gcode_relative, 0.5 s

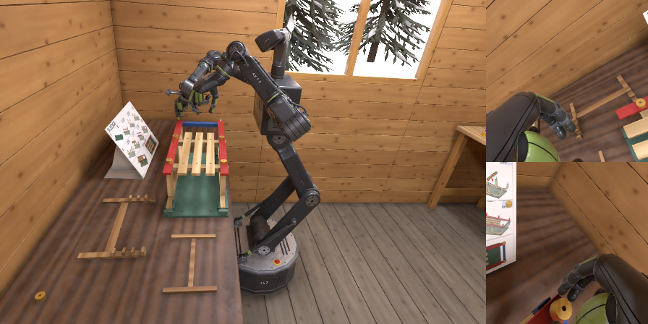R 503 -213 222, 1 -1 -100, 38 -93 2, 31, tips 15 23 124, 24 70 125, 6 70 125, -10 40 66, -21 39 58. L 363 402 480, 1 0 -100, -99 -17 -1, 33, tips 16 -23 124, 24 -71 126, 7 -71 125, -10 -40 66, -21 -39 60. Base. Camera 355 1404 831, -13 -87 -48, -99 10 7

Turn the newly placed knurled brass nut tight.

T1 G91 G1 X-0.8 Y1.0 Z0.0 A0.4 B0.4 C62.1 S31.7
T2 G91 G1 X0.4 Y-0.3 Z0.0 A0.0 B0.0 C0.0 S32.7
